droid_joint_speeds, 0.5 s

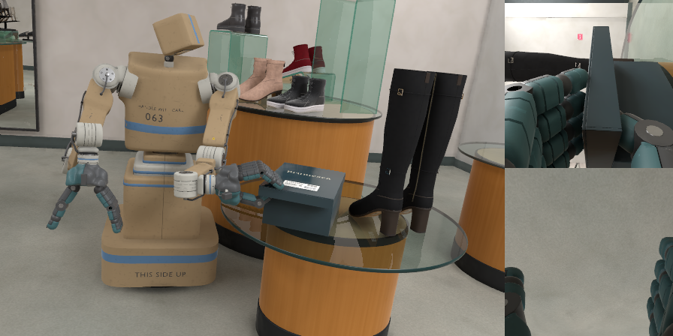R joints 45 18 102 17 -115 -74, 639 -235 -17, 20 0 -98, 0 100 0, 156, tips 0 -96 181, 43 93 184, 14 93 184, -14 93 184, -43 93 184. L joints 63 -2 54 87 101 -96, 720 318 146, 13 99 6, 3 6 -100, 0, tips 0 12 178, 43 -11 182, 14 -11 182, -14 -11 182, -43 -11 182. Torso joints 123. Camera 1951 -28 548, -94 21 -27, 19 98 9

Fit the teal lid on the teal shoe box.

[0.00, 0.00, 0.00, 0.00, 0.00, 0.00, 0.00, 0.000, 0.000, 0.000, 0.000, 0.000, 0.000, 0.000, 0.000, 0.000, 0.000, 0.000, 0.000, 0.000, 0.000, 0.000, 0.06, 0.00, -0.11, 0.03, 0.03, 0.03, 1.00, 0.000, -0.002, -0.002, 0.000, 0.000, 0.000, 0.000, 0.000, 0.000, 0.000, 0.000, 0.000, 0.000, 0.000, 0.000, 0.000]
